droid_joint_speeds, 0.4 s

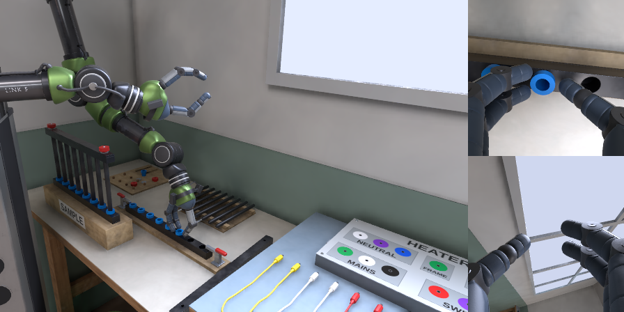R joints 0 -48 141 -1 -28 1, 404 -222 502, 97 0 25, -25 0 97, 30, tips 0 -24 146, 12 23 147, -12 23 147. L joints -45 6 62 19 -34 152, 372 -103 54, -5 5 -100, 48 -88 -7, 26, tips 0 21 144, 12 -22 146, -12 -22 146. Torso joints 831. Base. Camera 191 -1000 619, 34 88 -34, 94 -35 3

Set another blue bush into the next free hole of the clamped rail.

[0.00, 0.00, 0.00, 0.00, 0.00, 0.00, 0.76, 0.000, 0.000, 0.000, 0.000, 0.000, 0.000, 0.000, 0.000, 0.000, 0.00, -0.02, 0.07, -0.02, -0.05, 0.02, 0.74, 0.000, 0.006, 0.002, 0.000, 0.000, 0.000, 0.000, 0.000, 0.000, 0.000, 0.000, 0.000, 0.000]
